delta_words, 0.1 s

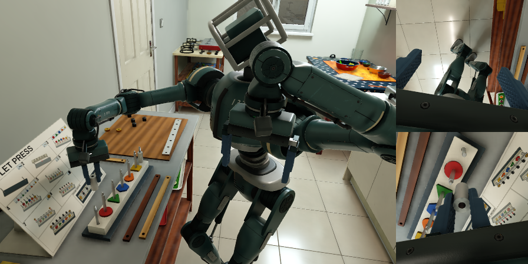R -319 549 706, 0 100 -1, -87 0 -49, 20. L 121 316 455, 0 100 0, -90 0 43, 110. Base. Camera 740, 1 47 88, 100 -3 0

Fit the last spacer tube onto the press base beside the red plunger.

R right 7 down 8 near 38 tipaway 0 close 20 L right 0 tipaway 0 B500500500
